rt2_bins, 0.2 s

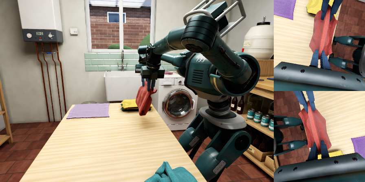R 357 -123 1019, 0 33 -94, 100 2 1, 11. L 352 -3 1023, 1 -31 -95, -100 -2 -1, 8. Base. Camera 538 812 1230, -13 -96 -26, -99 14 1

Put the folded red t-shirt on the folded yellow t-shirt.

0 128 128 128 128 128 128 242 128 128 128 128 128 128 244 122 100 128
